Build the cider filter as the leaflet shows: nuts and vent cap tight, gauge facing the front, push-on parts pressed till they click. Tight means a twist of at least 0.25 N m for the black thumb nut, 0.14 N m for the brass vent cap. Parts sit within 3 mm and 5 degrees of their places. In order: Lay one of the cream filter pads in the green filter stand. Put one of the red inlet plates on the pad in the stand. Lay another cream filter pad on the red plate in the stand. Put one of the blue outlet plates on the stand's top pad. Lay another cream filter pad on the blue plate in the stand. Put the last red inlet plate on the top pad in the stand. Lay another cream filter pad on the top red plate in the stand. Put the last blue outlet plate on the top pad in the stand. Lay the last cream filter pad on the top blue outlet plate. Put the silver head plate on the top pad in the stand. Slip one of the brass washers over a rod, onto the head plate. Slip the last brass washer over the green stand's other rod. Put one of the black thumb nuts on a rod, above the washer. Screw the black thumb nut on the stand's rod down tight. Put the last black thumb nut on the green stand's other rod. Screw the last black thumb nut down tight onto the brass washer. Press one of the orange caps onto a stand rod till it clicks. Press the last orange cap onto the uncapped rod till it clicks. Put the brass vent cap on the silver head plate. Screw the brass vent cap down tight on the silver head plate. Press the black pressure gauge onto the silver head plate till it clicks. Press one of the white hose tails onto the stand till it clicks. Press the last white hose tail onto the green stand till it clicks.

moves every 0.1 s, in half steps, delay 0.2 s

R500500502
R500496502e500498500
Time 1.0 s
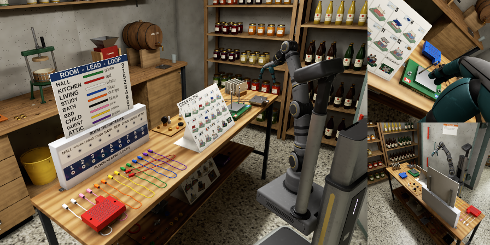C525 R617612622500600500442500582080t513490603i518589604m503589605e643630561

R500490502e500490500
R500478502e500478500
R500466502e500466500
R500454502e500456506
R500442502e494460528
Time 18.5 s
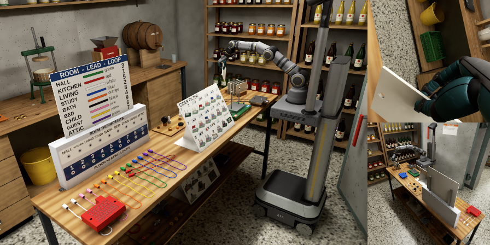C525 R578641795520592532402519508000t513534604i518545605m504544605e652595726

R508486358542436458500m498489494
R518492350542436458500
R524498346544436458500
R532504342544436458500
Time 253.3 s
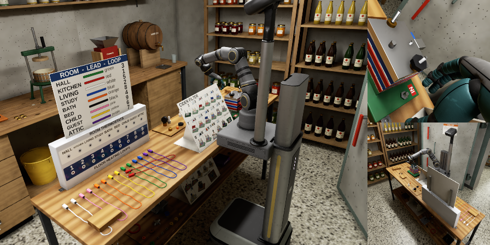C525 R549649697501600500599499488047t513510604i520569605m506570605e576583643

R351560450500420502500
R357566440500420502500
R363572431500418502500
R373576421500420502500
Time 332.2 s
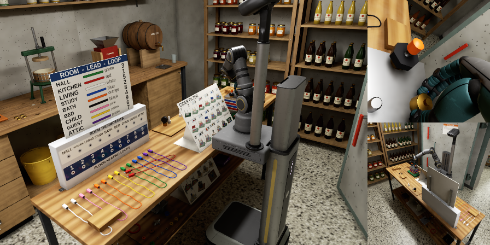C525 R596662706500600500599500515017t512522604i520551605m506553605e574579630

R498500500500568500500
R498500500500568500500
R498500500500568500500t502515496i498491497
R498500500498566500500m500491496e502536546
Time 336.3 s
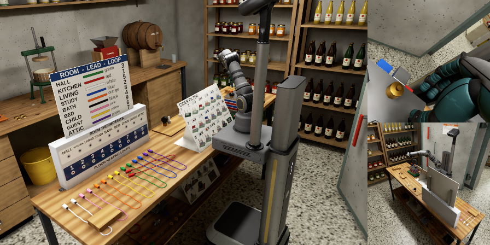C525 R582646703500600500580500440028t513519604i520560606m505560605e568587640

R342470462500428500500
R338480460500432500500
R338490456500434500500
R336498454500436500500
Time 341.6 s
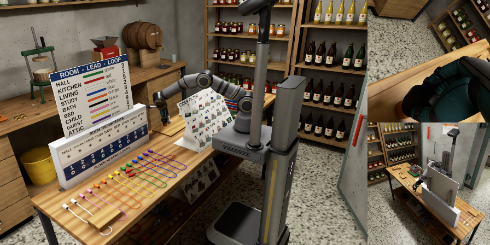C525 R467686662501600500527499596016t513525605i520554605m505552606e531606617

Rt502521493i498489497m500492496
R500498502m500491496
R500494502
R502484502i499489496
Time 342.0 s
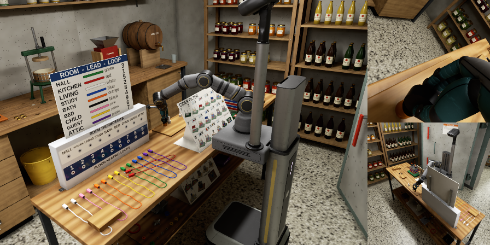C525 R467686662501600500527499596013t512528604i520553606m506553605e531606617

R510460504498504500500
R520434508498508500500
R540404516500522502500
R560384525500538500500
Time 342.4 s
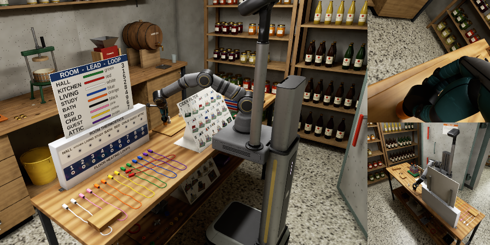C525 R468682662501600500528500596012t512527605i520552605m506553605e532605617

R586378533500554500500
R604382541500564500500
R620394547500568500500
R629404553500568498500t504520493
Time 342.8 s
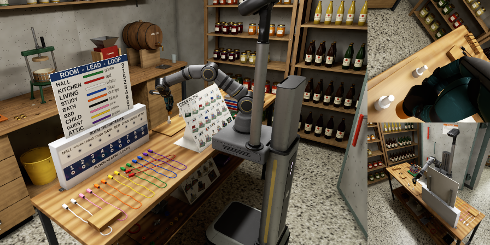C525 R480661667500600500553500585012t512527605i521552605m506553605e540594617

R637418557500564498500
R643430560498562498500
R647440562500560498500e560466521
R651450564500560498500
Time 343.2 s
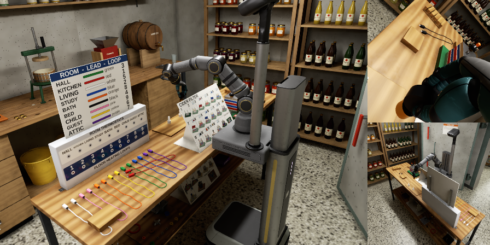C525 R502647676500600500581500559012t513527605i521552605m506553605e549586619

R651460566500560498500
R653470568500560498500
R653480570500558498500
R655490570500558500500
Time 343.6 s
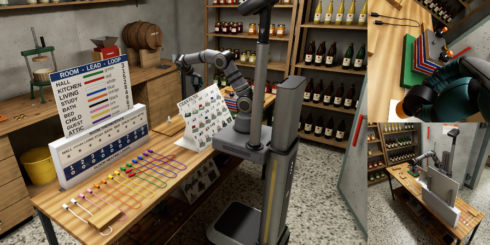C525 R527639688500600500596500528012t513527605i521552605m506553605e558582623

R655498570500560500500
R653506570500562500500
R651516570500568498500
R647526570500570498500
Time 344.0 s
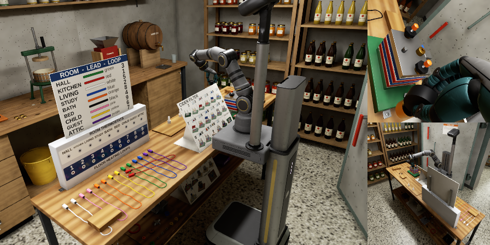C525 R553638700500600500600500493012t513527605i521552605m506553605e563583630

R635534563500570498500
R619540555500562500500
R588536541502546500500
R558528527502530500500t504519493i498489496m499492497
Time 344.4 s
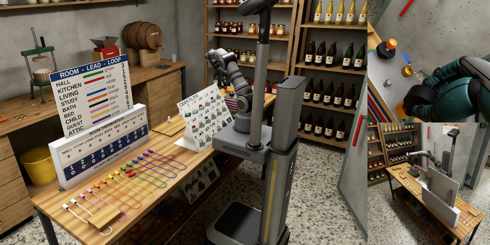C525 R577644711500600499589499454012t513527605i521552605m506553605e566591644

R528516514
hold
hold
hold
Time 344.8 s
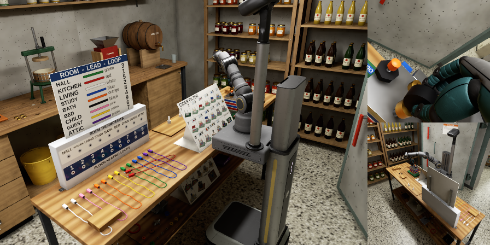C525 R584648715500600500582500442013t513527605i521552605m506553605e568596650

R500498500
hold
hold
R498498498
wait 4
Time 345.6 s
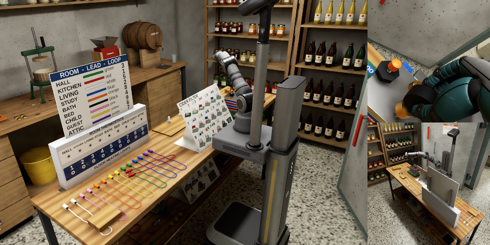C525 R584647715500600500582500443013t513527605i521552605m506553605e568596650

R500500500
R498502500500502500500
R498506498
R498508498502502500500
R498512498
R500512500
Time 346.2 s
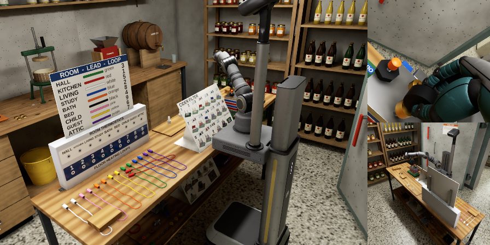C525 R584648714500600500581500442013t513527605i521552605m506553605e568596649

R500512500
R500512500
R500512500
R500512500
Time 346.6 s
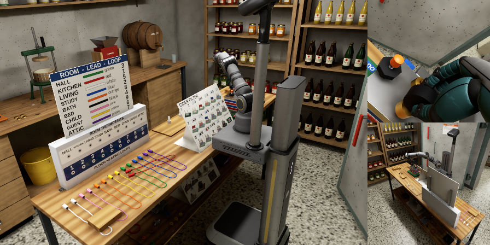C525 R584651714500600501581500442013t513527605i521552605m506553605e568596649

R500512500
R500508500
R500506500
hold
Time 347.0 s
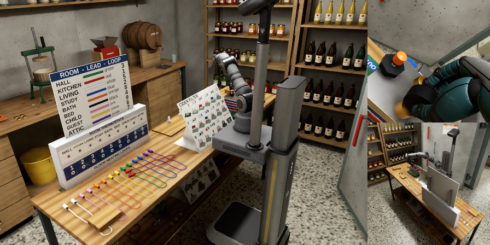C525 R584653714500600501581500442013t513527605i521552605m506553605e568596649

hold
R500506500
R500510500
Ri497488496
R498504500
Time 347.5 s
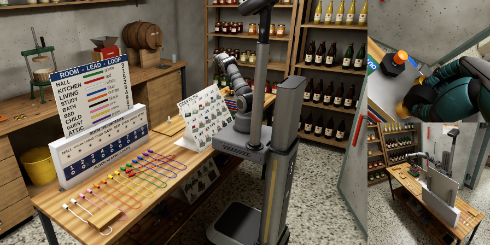C525 R584653714500600501581500442012t513527605i521552605m506552605e568596649

R498500500
R498494500
hold
R500494500
hold
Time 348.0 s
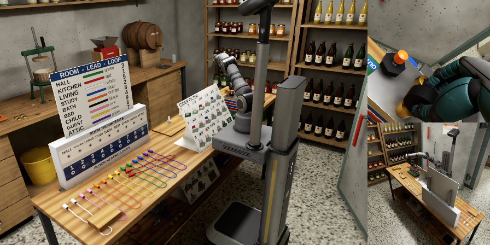C525 R584653714500600501581500442013t513527605i520552605m505553605e568596649

hold
R500498500t502510497i499494498m500496498
Rt501500500i501500500m500499500
R498488500t500499500i500501500m500501500
R496476500t500499500i500502500m500502500
R486456498498490498500t500498500i499502500m500502500
R472442498496478498500t500497500i500502500m500503500
R442440493494456498500t500491500i500508500m500509500
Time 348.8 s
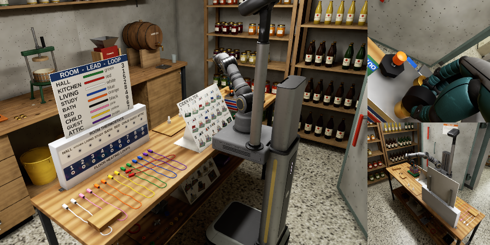C525 R584651714500600501581500442017t513525605i520555606m506555605e568596649

R410450491492440498500t500491500i500509499m500509500
R378468487490428496500i500506499m500505499
R358484484490424496500i500502500m500501500
R344500480490424496500i500499500
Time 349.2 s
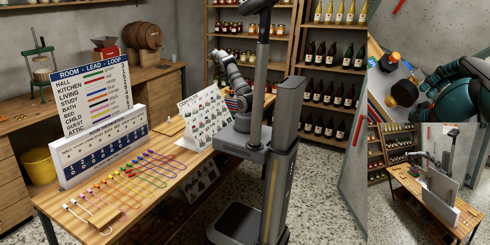C525 R576642713501600498592498460031t513519605i520562606m506562605e565593645

R338512478492426498500
R338524476492428498500e454512478
R338536474492430498500e452520483
R344548474490432498500
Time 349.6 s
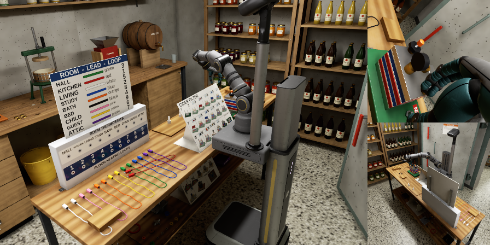C525 R548641709506600494599494509035t513515605i520563605m506563605e555592637

R346560472490432498500
R352572472490430498500
R360582471492426498500
R372592471492422498500
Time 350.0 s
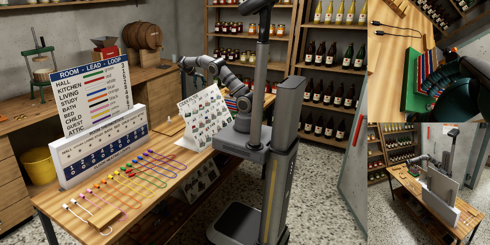C525 R521650704511599492588494548035t513515605i520563605m506563605e546598635

R384598473490420498500
R406596477490422498500
R428586481490428498500
R454566488494444500500
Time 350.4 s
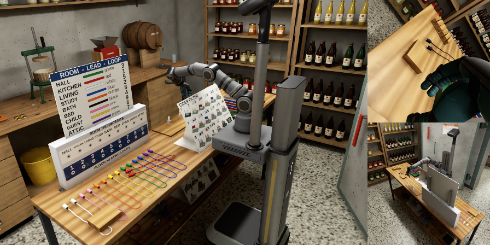C525 R500665699517598492557496582035t513515605i520563605m506563605e539604632

R474546494496462500500
R490524498
hold
hold
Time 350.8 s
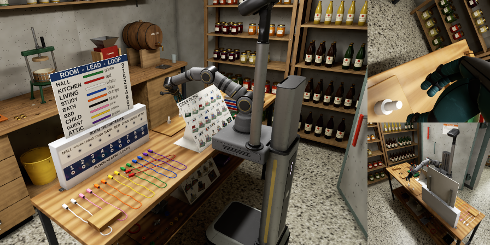C525 R492676697521598495529499596035t513515605i520563605m506563605e538605631

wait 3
R502500502
R502500504
hold
hold
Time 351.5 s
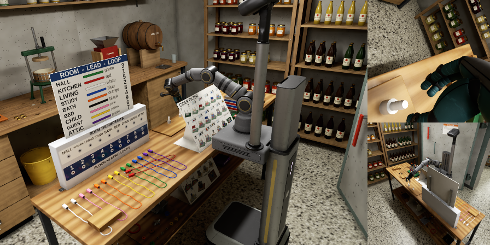C525 R492677696520598495528499596035t513515605i520563605m506563605e538604631

hold
R502510500
R502522500
R502546500498498500500
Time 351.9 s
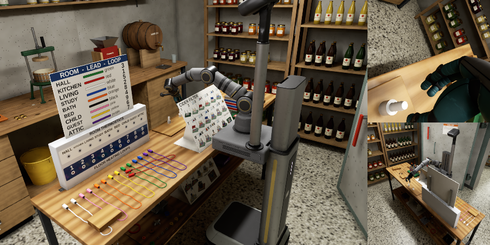C525 R492677697520598495528499596035t513515605i520563605m506563605e538605631

R502564500
R502572500
R502566500
R502548500
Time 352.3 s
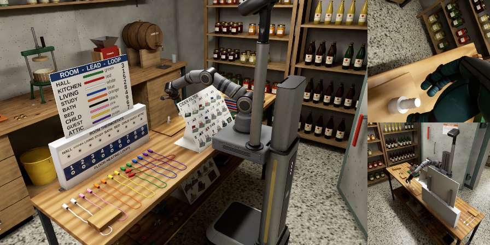C525 R492687697520598494527500596035t513515605i520563605m506563605e537608632

R500530500
R500514500
hold
hold
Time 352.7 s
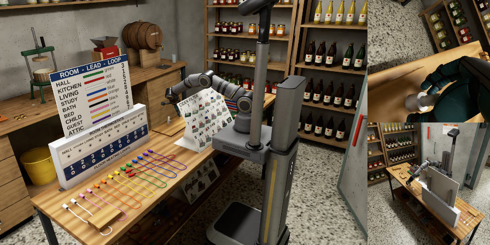C525 R492693697520598494527500596035t513515605i520563605m506563605e535612633

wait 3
Rt500506500i500495500m500495500
hold
Rt500507500i500495500m500494500
Rt499506500i500495500m500494500
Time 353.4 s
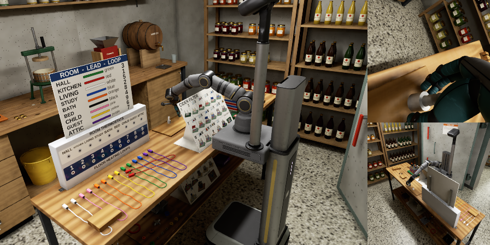C525 R492694697520598494527500596028t513519605i520560605m506560606e535612633

Rt499506500i500495500m500494500
Rt500505500i500495500m500494500
Rt500502500i500495500m500494500
Rt501506498i500498499m500498498
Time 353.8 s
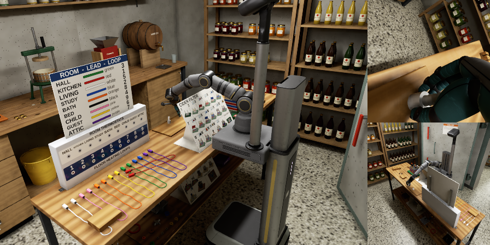C525 R492694697520598494527500596018t512524605i520555606m506554606e535612633

Rt501513496i499496498m499496497
Rt502519494i499494498m499494497
Rt502518494i499493498m499493497
Ri499492497
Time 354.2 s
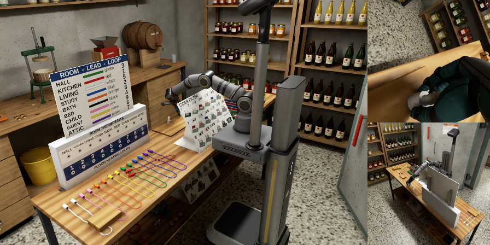C525 R492694697520598494527500596015t513526605i520555605m505553605e535612633

Rt501515495i499491497m500492497
hold
hold
R502494502
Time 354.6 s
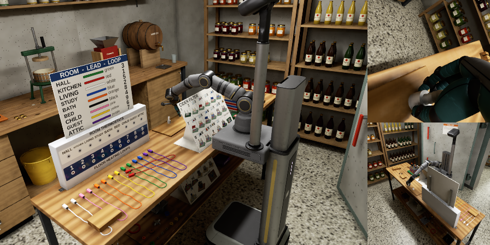C525 R492694697520598494527500596014t513527604i520555605m505553605e535612633

R500488502500498502500
R500470504500488502500
R498450510500476502500
R496418520500458502500
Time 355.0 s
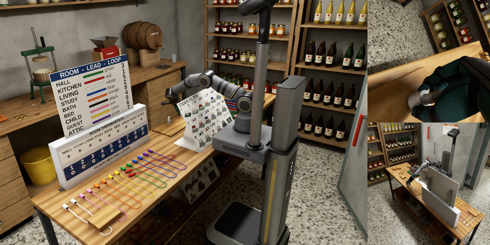C525 R492693697520598494527500596014t512527604i520555605m505553605e535611632

R494392532500444502500
R496368540500436504500
R502356546500434504500
R515350548500434504500e588426509
